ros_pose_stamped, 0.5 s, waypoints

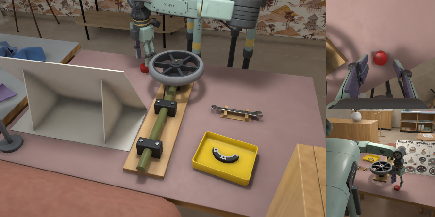R 403 -411 859, 0 0 -100, -80 -60 0, 62. Base. Camera 1403 -389 1459, -75 4 -66, 7 100 -3
pose: {position: {x: 0.4034, y: -0.4112, z: 0.8587}, orientation: {x: 0.896, y: -0.444, z: 0.000, w: 0.000}}
gripper: {position: 0.0622}
base: {forward: 0.0000, left: 0.0000, turn_left: 0.000}

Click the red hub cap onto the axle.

pose: {position: {x: 0.4038, y: -0.4101, z: 0.8266}, orientation: {x: 0.895, y: -0.446, z: 0.000, w: 0.000}}
base: {forward: -0.0001, left: 0.0000, turn_left: 0.000}
